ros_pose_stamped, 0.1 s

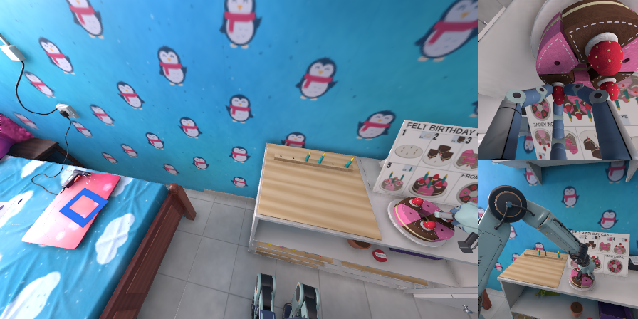R 399 -422 87, 48 -29 -83, 81 52 28, 21, tips 0 -18 146, 16 9 146, -16 9 146. Base. Camera 58 226 615, 63 14 -77, 21 -98 0
pose: {position: {x: 0.3987, y: -0.4217, z: 0.0870}, orientation: {x: 0.492, y: 0.820, z: -0.002, w: 0.292}}
gripper: {position: 0.0212}
thumb: {thumb_x: 0.0000, thumb_y: -0.0185, thumb_z: 0.1464}
index: {index_x: 0.0161, index_y: 0.0094, index_z: 0.1464}
middle: {middle_x: -0.0162, middle_y: 0.0091, middle_z: 0.1461}
base: {forward: 0.0000, left: 0.0000, turn_left: 0.000}

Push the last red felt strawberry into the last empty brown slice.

pose: {position: {x: 0.3987, y: -0.4217, z: 0.0820}, orientation: {x: 0.492, y: 0.820, z: -0.002, w: 0.292}}
gripper: {position: 0.0061}
thumb: {thumb_x: 0.0000, thumb_y: -0.0155, thumb_z: 0.1453}
index: {index_x: 0.0121, index_y: 0.0073, index_z: 0.1445}
middle: {middle_x: -0.0128, middle_y: 0.0072, middle_z: 0.1449}
base: {forward: 0.0000, left: 0.0002, turn_left: 0.000}
